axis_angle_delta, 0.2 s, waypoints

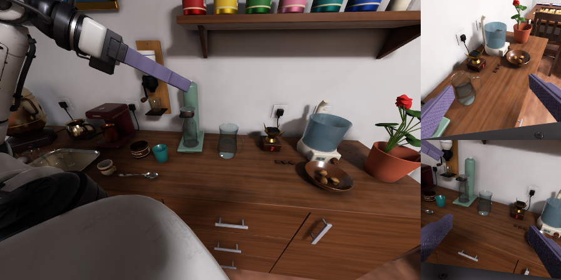R 322 -99 406, 43 84 -32, 89 -46 -2, 128. L 295 411 421, 84 -22 -50, -22 -97 7, 128. Camera 127 69 487, 53 65 -54, 77 -63 0

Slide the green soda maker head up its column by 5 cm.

right position: 0.0 0.0 0.0
left position: 1.8 2.8 -1.3; rotation: -0.13 0.54 0.83 9.0
